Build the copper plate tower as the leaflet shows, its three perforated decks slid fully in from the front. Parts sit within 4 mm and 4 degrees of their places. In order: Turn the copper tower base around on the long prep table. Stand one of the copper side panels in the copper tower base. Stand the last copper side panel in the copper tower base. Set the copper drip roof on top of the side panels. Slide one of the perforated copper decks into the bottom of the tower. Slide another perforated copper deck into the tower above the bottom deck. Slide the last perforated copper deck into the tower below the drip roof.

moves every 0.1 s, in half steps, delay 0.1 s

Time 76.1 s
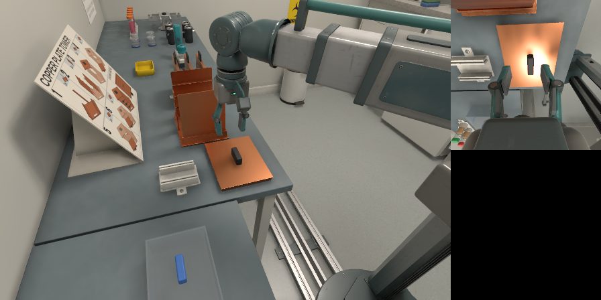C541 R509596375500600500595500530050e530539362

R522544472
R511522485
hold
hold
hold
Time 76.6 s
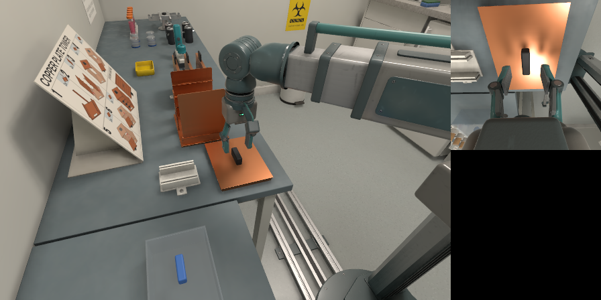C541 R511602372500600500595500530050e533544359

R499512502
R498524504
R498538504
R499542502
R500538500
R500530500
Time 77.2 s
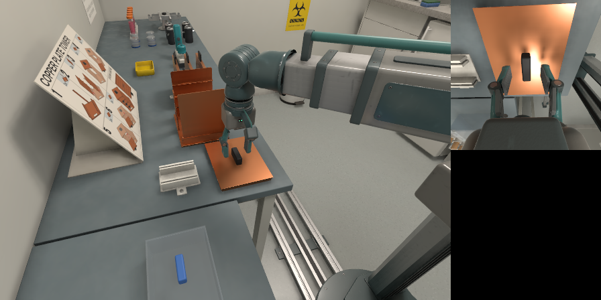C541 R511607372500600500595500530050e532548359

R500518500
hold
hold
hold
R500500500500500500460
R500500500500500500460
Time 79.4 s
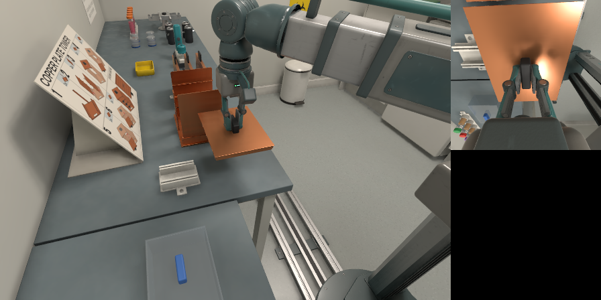C541 R507578372500600500595500530016e528522360

R452408561
R443442590
R436466614
R432486627500502500500
R433498630
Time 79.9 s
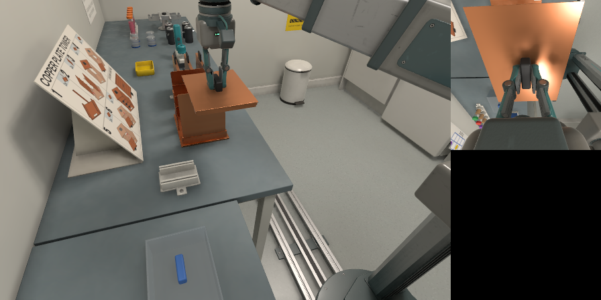C541 R495563389500600500595500530016e514511378

R439506622
R447508605
R461508579
R474506552
R488502525
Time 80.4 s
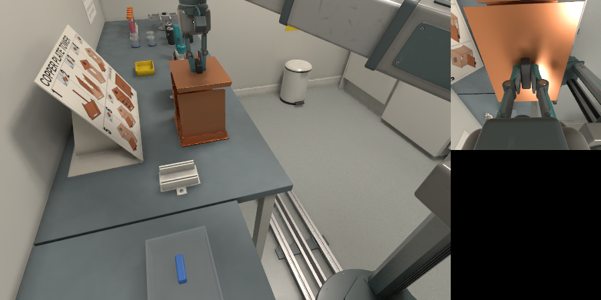C541 R483565413500600499596500529016e502512399

hold
hold
hold
R500506500
R500518500
R500528500
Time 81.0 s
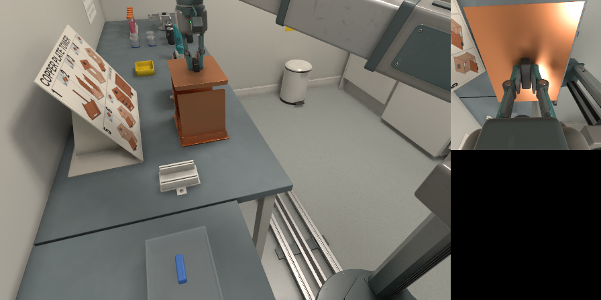C541 R482566415500600500596500529016e502513400

R500530500
R501526498
R501518498
R501510498
hold
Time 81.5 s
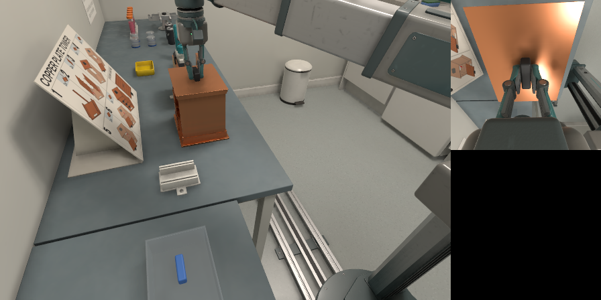C541 R482572415500600500596500529016e502519399

hold
hold
R500502500500500500513
hold
hold
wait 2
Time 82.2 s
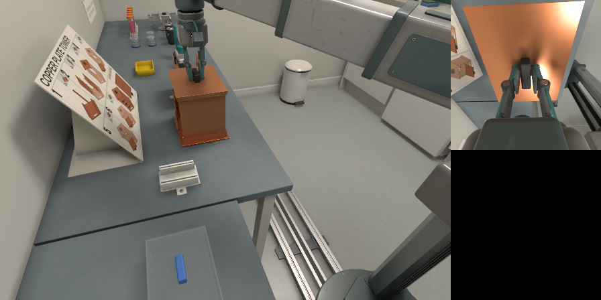C541 R482573414500600500596500529029e502519399

hold
R500496500
R500480500
R500460504
R501440518
R499432539
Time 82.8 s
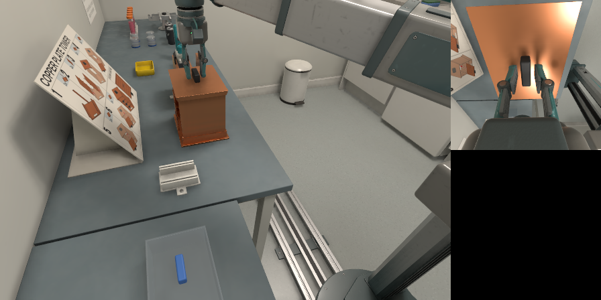C541 R482569415500600500596500529029e502515400

R498446581
R496470617499500502500
R496494648
R493510658
R494520660501502503500
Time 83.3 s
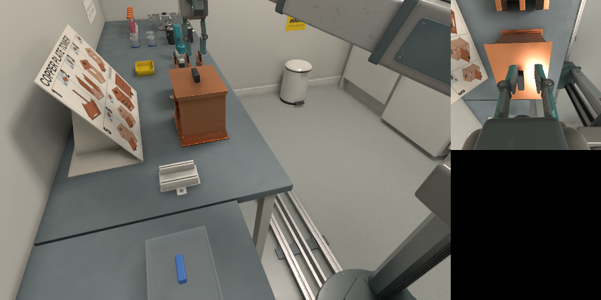C541 R482561433499600499596501529029e500508417

R494526656501502503500
R495538643
R497550622499500502500
R496566580
R499574541
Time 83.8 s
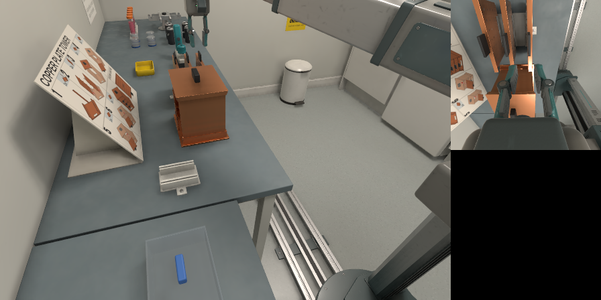C541 R480569468498600499596502528029e498516451

R498568510502500501500
R497552501
R500530500
R500512500
hold
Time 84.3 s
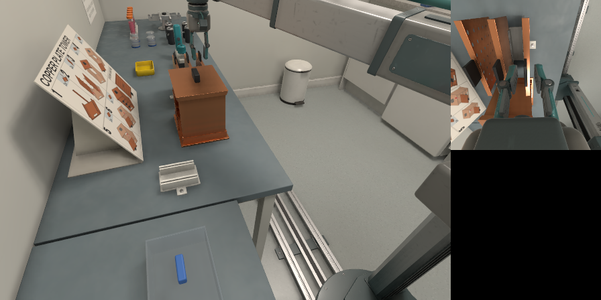C541 R480581471497600499596503528029e498525452

hold
R500500500500500500471
hold
hold
hold
hold
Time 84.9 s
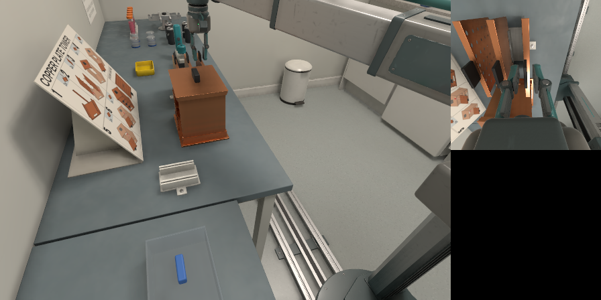C541 R480581471497600499596503528017e498525452

hold
R500496500
R500482500
R503462499
R512442499498500504500
